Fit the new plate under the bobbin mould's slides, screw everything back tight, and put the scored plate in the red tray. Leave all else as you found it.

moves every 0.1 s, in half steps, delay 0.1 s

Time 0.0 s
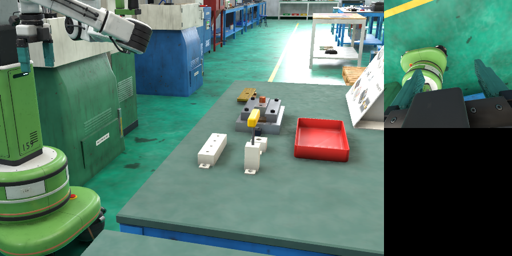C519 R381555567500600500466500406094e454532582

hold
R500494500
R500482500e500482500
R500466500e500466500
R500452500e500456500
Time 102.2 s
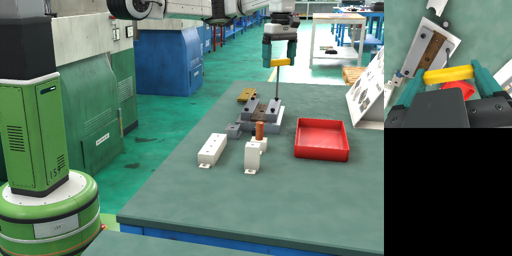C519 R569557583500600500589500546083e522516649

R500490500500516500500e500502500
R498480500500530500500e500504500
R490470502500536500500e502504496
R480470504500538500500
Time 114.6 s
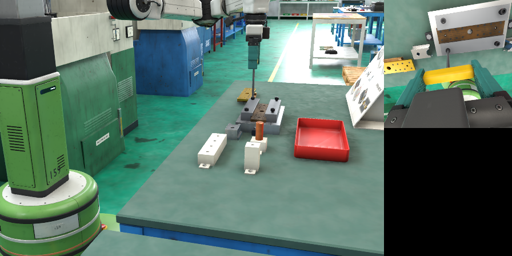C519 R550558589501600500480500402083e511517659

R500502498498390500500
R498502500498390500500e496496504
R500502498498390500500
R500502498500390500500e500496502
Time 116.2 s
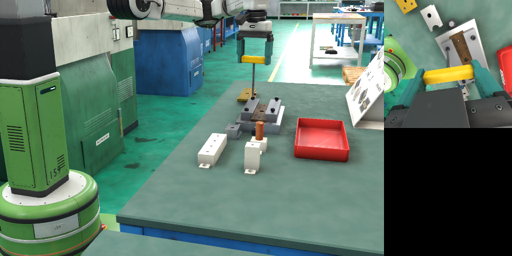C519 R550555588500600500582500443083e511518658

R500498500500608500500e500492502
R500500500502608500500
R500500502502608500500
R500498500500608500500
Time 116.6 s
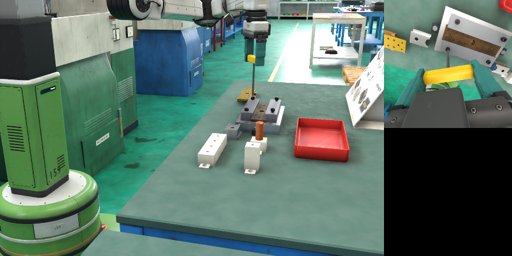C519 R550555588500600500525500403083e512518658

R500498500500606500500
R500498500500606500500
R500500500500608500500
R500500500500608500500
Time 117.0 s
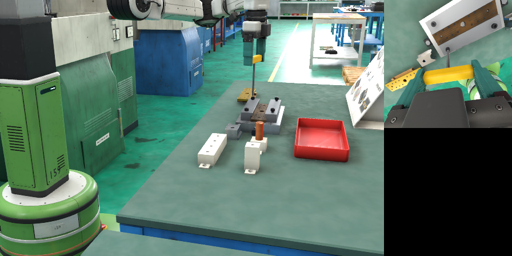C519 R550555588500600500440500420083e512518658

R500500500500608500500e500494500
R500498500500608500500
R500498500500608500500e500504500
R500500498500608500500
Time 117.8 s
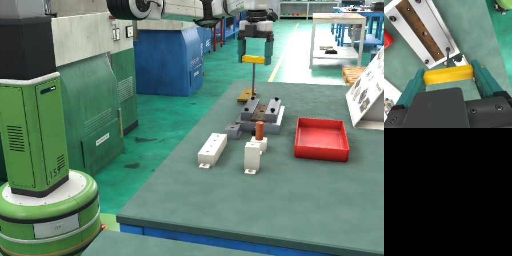C519 R550555588500600500423500564083e512518658

R498500500500608500500
R500500500500608500500
R500498500500608500500
R500498500500600500500
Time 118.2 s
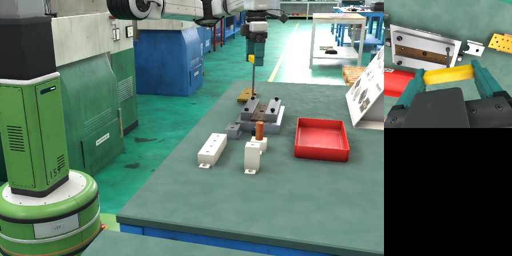C519 R550555588500600500493500600083e512518658

R500498500500562500500
R500500500500522500500
hold
hold
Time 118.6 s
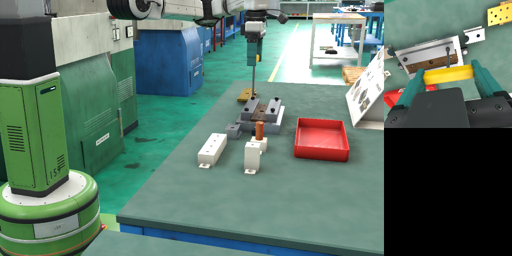C519 R550555588500600500531500595083e512518658

R498504498500500500500
R498508498
R500510500500494500500e498500502
R500510500500478500500e496492506
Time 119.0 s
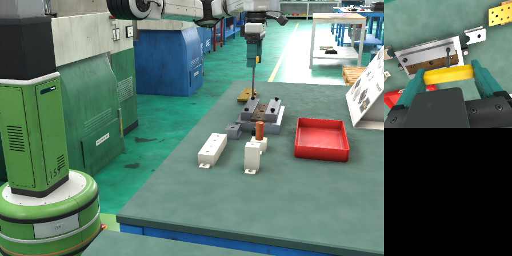C519 R550557588500600501530500595083e512518658

R500508500498444500500e496496504
R500502500498412500500e498504500
R500502500498394500500
R500502498500390500500
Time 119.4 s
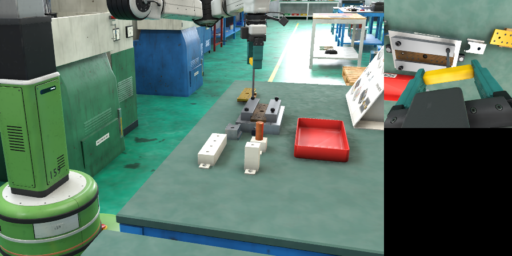C519 R550558588500600500482500598083e511517659

R500502498500390500500e502504498
R500502500500392500500e500490502
R500502500498392500500
R500502500498390500500e498502500
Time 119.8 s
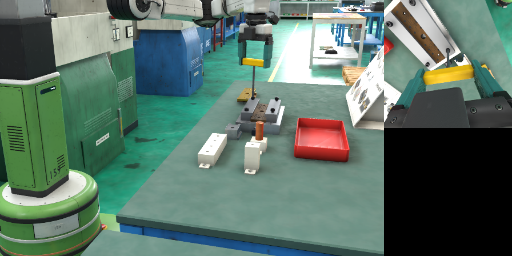C519 R550558588500600500422500563083e511518659

R500502498500390500500
R498502498500390500500
R498502500500392500500e498502502
R498502500498392500500e498490502
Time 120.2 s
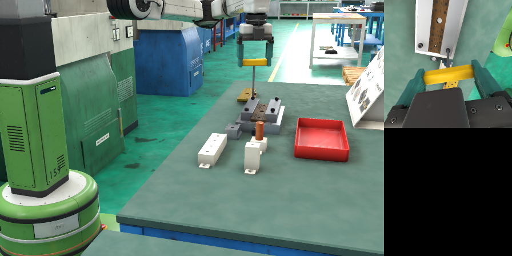C519 R550558588500600501403500476083e511519658

R500502500498390500500
R500502498500390500500e502504498
R500502498500392500500
R498502498498392500500e498510500
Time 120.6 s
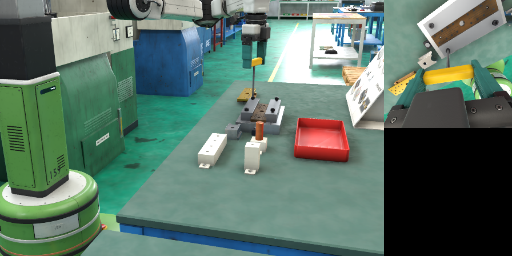C519 R550557588500600501451501413083e511518659

R498502500498392500500e498502500
R498502498498392500500e498492502
R500502498498390500500
R500502498498390500500e498504502
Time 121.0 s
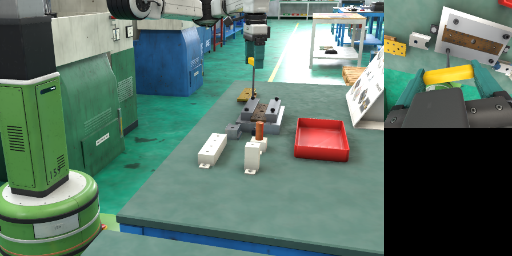C519 R550557588500600500529500404083e511518659

R500502498498392500500
R500502498498392500500
R500502498498392500500e498502502
R500502498498392500500e500490500
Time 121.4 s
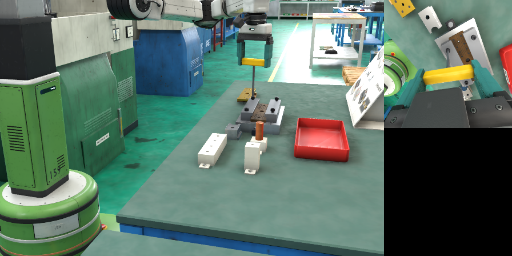C519 R550557588500600500590500456083e511519658

R500502498500390500500
R500500498500400500500e502500498
R500492498498450500500
R498482500498508500500e502506496
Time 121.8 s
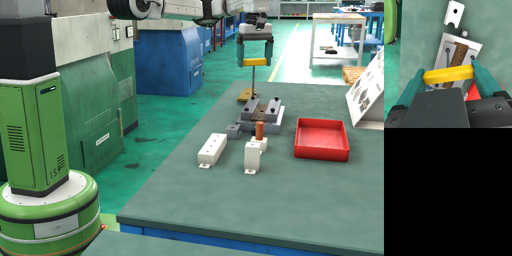C519 R550557588500600501597500523083e512517658

R498482500498558500500
R500494500500592500500
R500498500500606500500
R500498500500608500500e498492504
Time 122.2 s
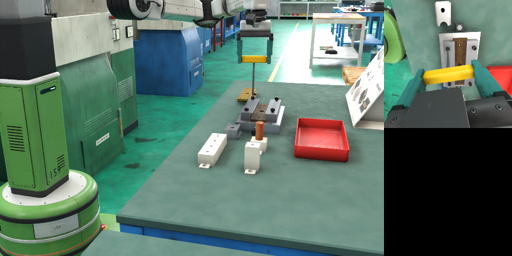C519 R550555588500600500598500479083e512518658

R500500500500606500500
R498500500502606500500e502506498
R500500500500608500500
R500498500500608500500
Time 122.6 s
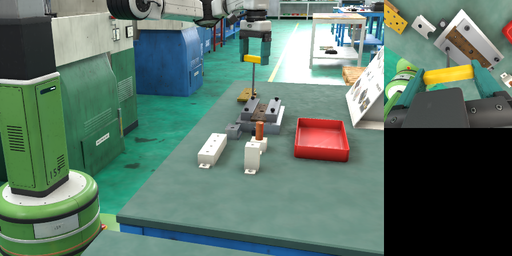C519 R550555588500600500553500415083e512518658

R500498502500608500500e500492500
R500500500500608500500
R500500500500608500500
R500500500500608500500
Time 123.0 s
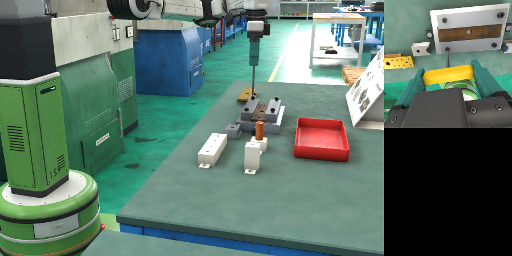C519 R550555588500600500475500403083e512518658

R500498500500608500500
R500498500500608500500
R500498500500608498500
R500500500500608498500
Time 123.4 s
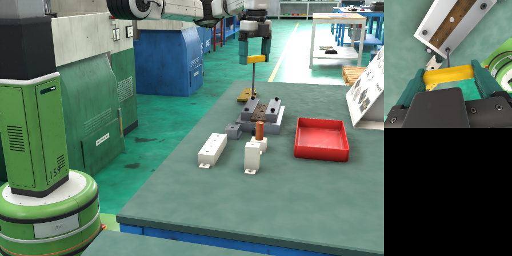C519 R550555588499600500418499442083e512518658

R500500500500606500500e498492504
R500500500500606500500
R500498500500608500500
R500498498500608500500e504510494
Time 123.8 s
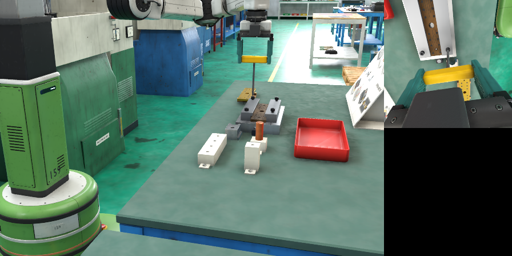C519 R550555588500600500404500528083e512517658

R500498498500608500500
R500500500500608500500
R498500500500608498500e498494502
R498500500500608498500
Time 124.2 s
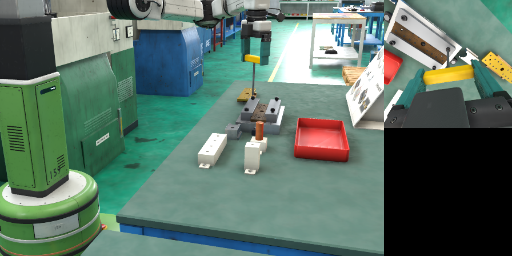C519 R550555588500600500446500584083e512519658

R500498500500608500500
R500498500500600500500
R500498500500564500500
Re502510496
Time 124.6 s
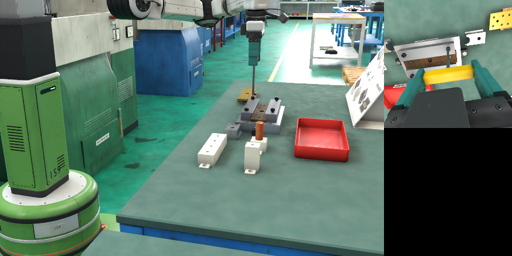C519 R550555588500600500527500596083e512518658

hold
R498500498500500500500
R500500500
R500504500e498490504
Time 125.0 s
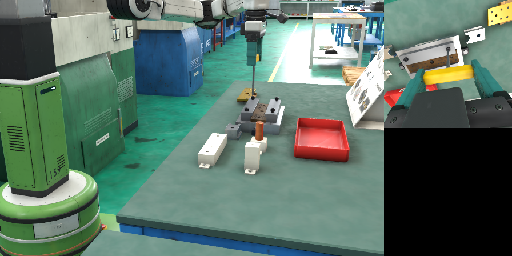C519 R550555588500600500531500595083e512519658

R500508502e496486506
R500510502500492500500e496494504
R500512500500478500500
R500508500500444500500
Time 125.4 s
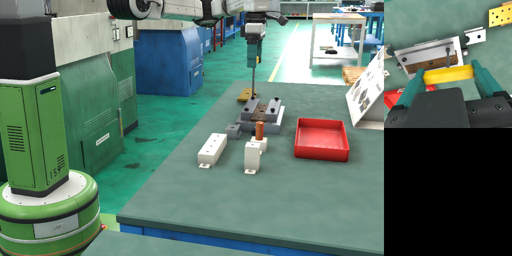C519 R550557588500600500527500596083e511518659

R500502500500412500500e500500500
R500502500500394500500e500490502
R500502500500390500500
R500502500500390500500
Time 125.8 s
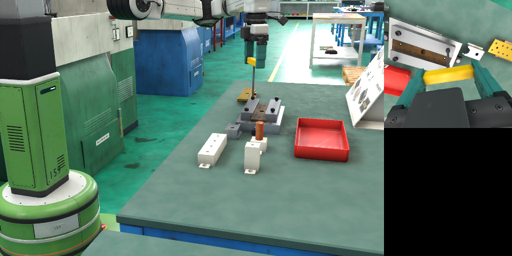C519 R550557588500600500472500596083e511518659

R500502500500392500500e500506498
R500502500500392500500
R500502500500390500500e498490504
R500502500500390500500
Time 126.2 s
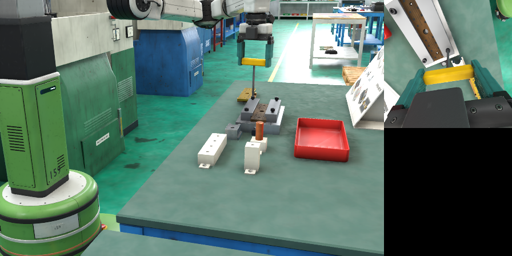C519 R550557588500600500411500546083e511519659

R498502500500390500500e498498502
R498502500500390500500
R498502500500390500500
R500502500500392500500e502510496
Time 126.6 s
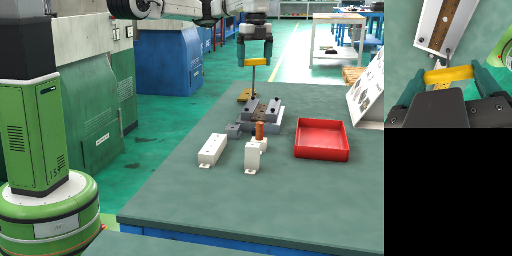C519 R550557589500600500410500457083e511518659

R500502500500392500500e500492502
R500502500500390500500e500488502
R500502500500390500500
R500502498500392500500e500506500
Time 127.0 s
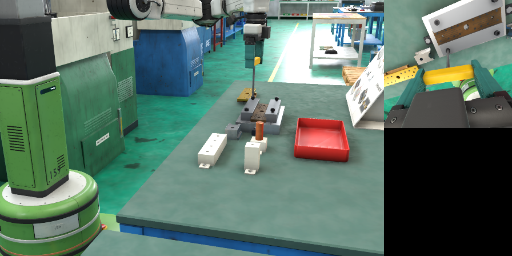C519 R550557589500600500460500408083e511517659

R500502500500392500500
R498502500500390500500
R500502498500390500500e498498504
R500502498500392500500e500488502
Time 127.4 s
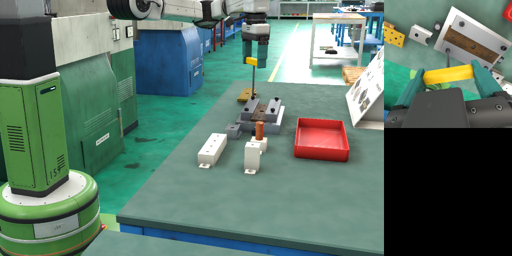C519 R550557588500600500548500412083e511519658

R500502500500392500500
R500502500500390500500e500502500
R500502500500390500500
R500502500500392498500
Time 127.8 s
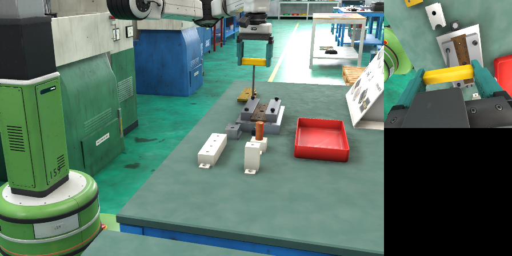C519 R550557588500600500597500475083e511518659

R500500498500400498500e502508496
R500492500500448500500
R500482500500508500500
R498482500500560500500
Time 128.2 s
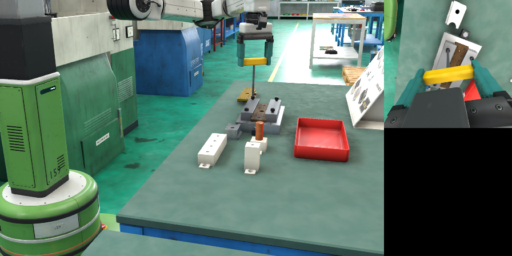C519 R550557588500600500596500528083e512519658

R498492500500592500500e498492504
R500498500500604500500e498506502
R500500500500606500500
R500500500500608500500
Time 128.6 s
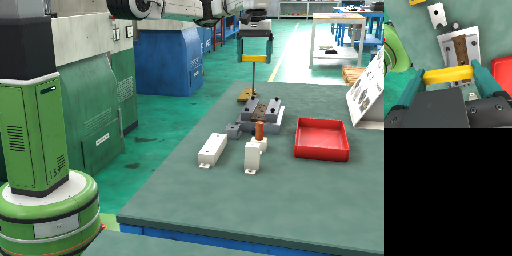C519 R550555588500600500595500470083e512518658

R500498500500608500500
R500498500500608500500e498490504
R500500500500608500500
R498500502500608500500
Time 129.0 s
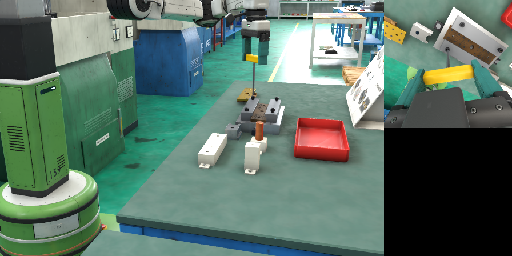C519 R550555588500600500535500406083e512518658

R500500500500608500500
R500498500502608500500
R500498500502608500500
R500500500500608500500
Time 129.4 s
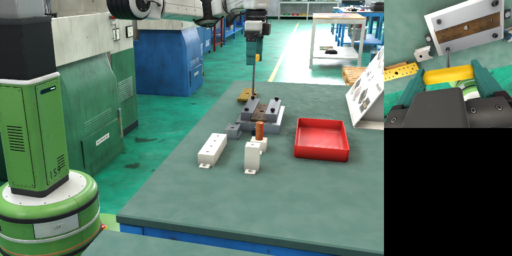C519 R550555588500600500466500406083e512518658

R500500500500606500500
R500500500500606500500
R500498500500608500500e500490502
R500498500500608500500e500506500
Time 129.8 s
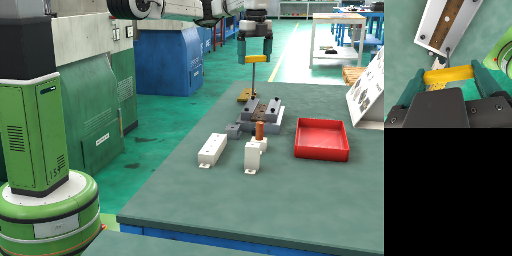C519 R550555588500600500405500469083e512518658

R500498500500608500500
R500500498500608500500
R500500500500608500500e498492504
R500498500500608500500
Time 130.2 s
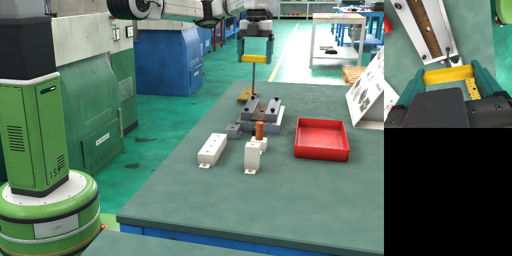C519 R550555588500600500412500547083e512519658

R500498500500608500500
R500500498500608500500
R498500498500608500500
R498498500500608500500
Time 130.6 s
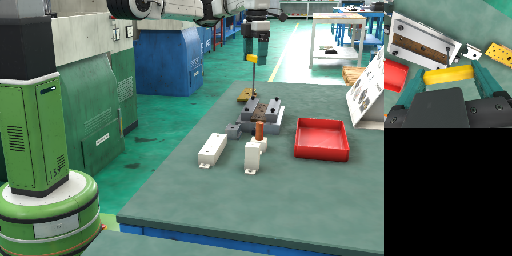C519 R550555588500600500473500596083e512518658

R500498500500600500500
R500498500498562500500
R500500500498522500500
R500500500500504500500
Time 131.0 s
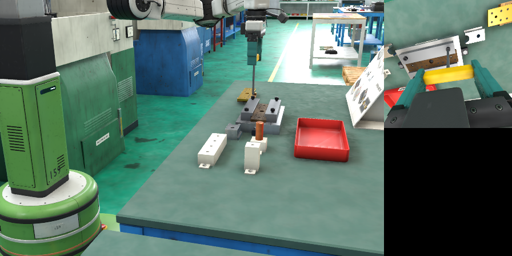C519 R550555588500600500530500595083e512518658

hold
hold
R498504502
R498508502
